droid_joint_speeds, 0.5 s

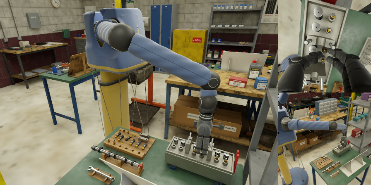R joints 94 35 -121 76 -63 7 -158, 900 -360 130, 3 -4 -100, 34 -94 4, 12, tips 0 -18 177, 15 17 178, -15 16 178. Torso joints 888. Camera 1124 -1098 763, -59 70 -41, 77 64 -2

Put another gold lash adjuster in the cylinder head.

[0.18, 0.18, 0.04, 0.31, -0.14, -0.02, 0.09, 0.90, 0.000, -0.005, 0.000, 0.000, 0.003, 0.000, 0.000, 0.003, 0.002, -0.001]
